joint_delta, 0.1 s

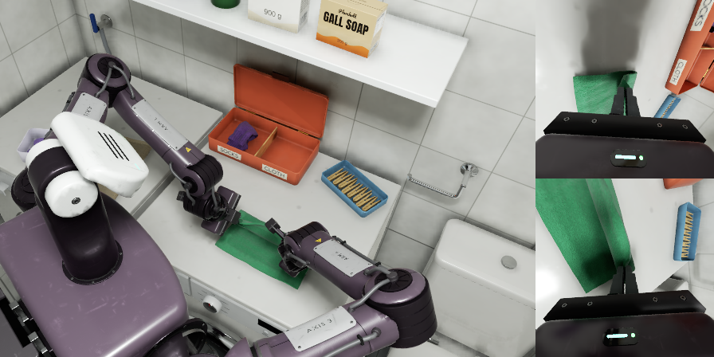R joints 100 21 -127 104 -33 -25 -112, 533 0 63, 50 27 -82, 85 5 53, 2. L joints 99 45 -125 123 -57 -43 91, 467 196 63, 54 10 -84, 79 30 54, 3. Torso joints 775. Base. Camera -32 -420 1118, 47 47 -75, 75 -66 5

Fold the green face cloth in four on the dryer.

R468538493548533420472498 L462459490515467424576497 B500500500
